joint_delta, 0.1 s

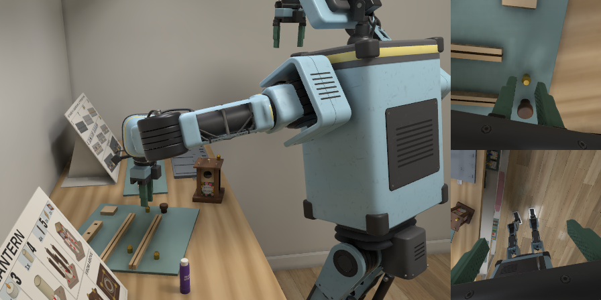R joints 135 23 -81 81 118 -115 67, 417 -113 491, 0 0 -100, 0 -100 0, 110. L joints 66 78 -70 101 80 -76 63, 389 485 48, 1 0 -100, 65 -76 0, 27. Torso joints 499. Base. Camera -634 963 578, 76 -57 -31, -60 -80 1

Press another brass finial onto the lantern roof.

L499498499499498501501500 B500500500
